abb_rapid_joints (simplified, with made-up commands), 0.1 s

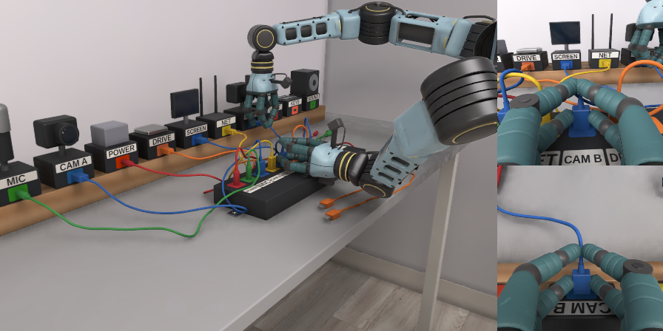R joints 105 41 -118 58 109 -82 -39, 584 -352 74, -2 0 -100, 61 79 -1, 0, tips 19 -6 131, 19 9 131, -19 16 130, -19 -13 131. L joints 87 17 -128 101 -40 -62 -138, 537 -82 76, 78 -62 4, -62 -78 -4, 0, tips 19 2 130, 19 -7 131, -19 -13 130, -19 16 130. Torso joints 578. Base. Camera 608 897 369, 1 -95 -32, -100 -1 0
T_ROB_R: MoveAbsJ [104.7,40.6,-117.6,58.0,109.4,-82.2,-39.2], v10, fine, tool0;
T_ROB_R: g_MoveTo 0.0;
T_ROB_R: Set_thumb [18.8,-6.2,131.3];
T_ROB_R: Set_index [18.6,8.7,131.3];
T_ROB_R: Set_middle [-18.6,15.6,130.5];
T_ROB_R: Set_ring [-18.6,-13.2,130.6];
T_ROB_L: MoveAbsJ [86.7,16.9,-127.6,101.3,-40.2,-61.6,-137.7], v10, fine, tool0;
T_ROB_L: g_MoveTo 0.0;
T_ROB_L: Set_thumb [18.7,1.9,129.8];
T_ROB_L: Set_index [18.6,-6.8,131.2];
T_ROB_L: Set_middle [-18.6,-13.0,130.3];
T_ROB_L: Set_ring [-18.6,15.9,130.2];
Set_torso [578.2];
Set_base [0.0,0.0,0.0];

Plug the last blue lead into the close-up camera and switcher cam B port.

T_ROB_R: MoveAbsJ [104.6,40.6,-117.6,57.9,109.2,-82.0,-39.3], v20, fine, tool0;
T_ROB_R: Set_thumb [18.9,28.2,104.6];
T_ROB_R: Set_index [18.6,-37.3,87.8];
T_ROB_R: Set_middle [-18.6,-30.4,93.6];
T_ROB_R: Set_ring [-18.6,31.9,92.5];
T_ROB_L: MoveAbsJ [86.9,16.9,-127.7,101.2,-39.6,-60.8,-137.8], v50, fine, tool0;
T_ROB_L: Set_thumb [18.5,-29.2,105.1];
T_ROB_L: Set_index [18.6,38.3,88.2];
T_ROB_L: Set_middle [-18.6,31.2,92.6];
T_ROB_L: Set_ring [-18.6,-29.2,94.4];
Set_base [0.1,-0.1,0.0];
